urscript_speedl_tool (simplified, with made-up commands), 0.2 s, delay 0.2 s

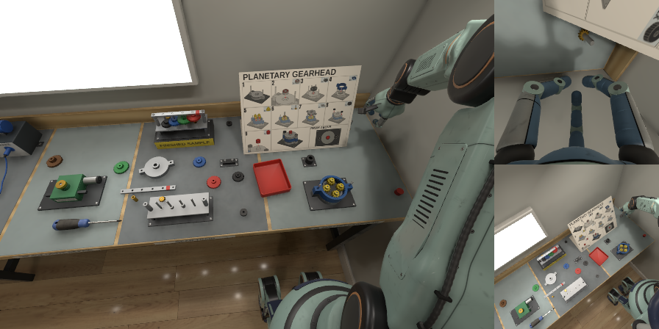R 470 559 564, 20 90 39, 24 -43 87, 21, tips 0 -18 147, 16 9 146, -16 9 146. Base. Head -6 58. Camera 700, 0 85 53, 100 0 0

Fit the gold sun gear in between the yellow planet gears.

speedl(in_tool([0.044, 0.018, 0.058, 0.49, 0.44, -0.01]), a=5)
rq_move(217)
set_thumb([0.000, 0.000, 0.000])
set_index([0.000, 0.000, 0.000])
set_middle([0.000, 0.000, 0.000])
set_base([0.000, 0.000, 0.00])
set_head([0.00, 0.00])
